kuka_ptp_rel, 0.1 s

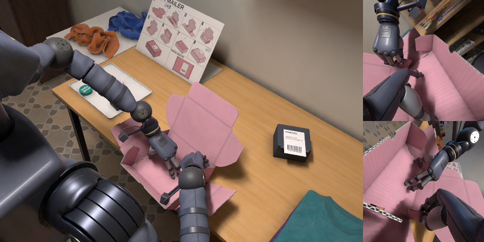R joints 3 34 -28 117 20 -53 -32, 485 -179 843, 48 -27 -83, 49 87 0, 0, tips 12 37 124, 21 48 123, 1 51 126, -13 52 122, -28 49 109. L joints 79 13 -125 78 -49 23 115, 466 -38 794, 2 -2 -100, 11 99 -1, 96, tips 16 13 122, 24 -105 124, 5 -114 124, -10 -40 66, -21 -39 59. Torso joints 752. Base. Camera -72 -449 1752, 58 37 -73, 57 -82 4

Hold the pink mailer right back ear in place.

R: PTP_REL {A1 -2.08, A2 -3.24, A3 -0.03, A4 0.09, A5 -7.62, A6 -0.23, A7 2.08}
L: GRIP(92.0)
L: SET_middle({middle_x 0.5, middle_y 1.7, middle_z 0.1})
